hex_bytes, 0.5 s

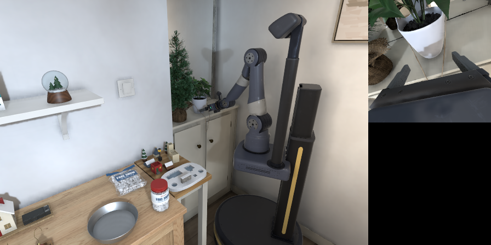R 160 494 1503, -55 43 72, 80 1 61, 110. Base. Camera 648, -1 37 93, 100 2 0

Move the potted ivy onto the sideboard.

8028198767F2811804000800800800
